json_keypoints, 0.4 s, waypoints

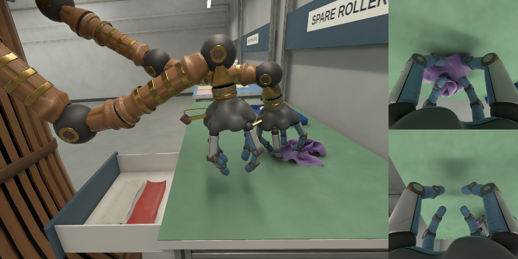R 721 -120 907, 14 0 -99, 71 70 10, 64, tips 0 -42 179, 42 0 179, 0 42 179, -42 0 179. L 917 77 846, 27 14 -95, -88 44 -19, 60, tips 0 40 179, 39 1 178, 0 -40 179, -40 0 179. Base. Camera 660 -610 1186, -9 93 -34, 100 7 -7
{"right": {"points": [704.8, -120.1, 1026.1, 691.6, -149.5, 903.1, 751.0, -90.8, 911.3], "thumb": [0.0, -42.0, 179.1], "index": [41.6, -0.2, 178.9], "middle": [0.3, 41.6, 179.1], "ring": [-41.5, 0.0, 178.8]}, "left": {"points": [884.2, 60.5, 960.8, 881.3, 94.8, 839.0, 952.0, 59.7, 854.0], "thumb": [0.0, 40.3, 178.8], "index": [39.0, 0.8, 177.9], "middle": [0.0, -39.6, 178.7], "ring": [-40.0, -0.4, 178.9]}, "base": [0.0, 0.0, 0.000]}

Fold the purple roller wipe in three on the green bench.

{"right": {"points": [705.1, -120.0, 1025.8, 691.8, -149.5, 902.9, 751.2, -90.7, 911.0], "thumb": [0.0, -42.0, 179.0], "index": [42.4, 0.0, 178.8], "middle": [0.2, 41.9, 179.2], "ring": [-41.6, 0.0, 178.8]}, "left": {"points": [882.8, 61.0, 958.3, 884.2, 93.5, 837.4, 947.0, 62.5, 850.8], "thumb": [0.0, 36.4, 176.8], "index": [33.4, -0.4, 176.7], "middle": [0.0, -33.6, 176.7], "ring": [-33.4, -0.3, 176.9]}, "base": [0.0, -0.1, 0.000]}
